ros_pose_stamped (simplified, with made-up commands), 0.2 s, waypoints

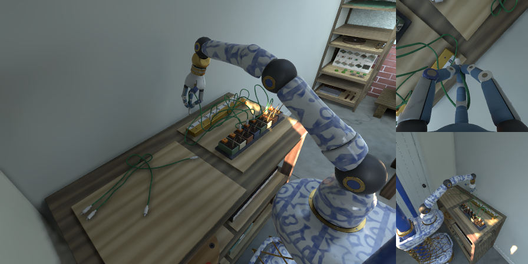R 708 11 1039, 18 21 -96, 95 21 22, 3, tips 0 -13 146, 7 2 148, -7 2 148. Base. Camera 101 562 1537, 56 -55 -63, -72 -69 -3
pose: {position: {x: 0.7081, y: 0.0107, z: 1.0394}, orientation: {x: 0.614, y: 0.777, z: 0.141, w: 0.003}}
gripper: {position: 0.0026}
thumb: {thumb_x: 0.0000, thumb_y: -0.0128, thumb_z: 0.1461}
index: {index_x: 0.0072, index_y: 0.0024, index_z: 0.1483}
middle: {middle_x: -0.0073, middle_y: 0.0020, middle_z: 0.1479}
base: {forward: 0.0000, left: 0.0000, turn_left: 0.000}

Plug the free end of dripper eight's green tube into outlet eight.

pose: {position: {x: 0.7106, y: -0.0046, z: 1.0209}, orientation: {x: 0.474, y: 0.874, z: 0.097, w: 0.028}}
gripper: {position: 0.0000}
thumb: {thumb_x: 0.0000, thumb_y: -0.0082, thumb_z: 0.1442}
index: {index_x: -0.0038, index_y: -0.0027, index_z: 0.1424}
middle: {middle_x: 0.0037, middle_y: -0.0021, middle_z: 0.1420}
base: {forward: 0.0000, left: 0.0002, turn_left: 0.000}
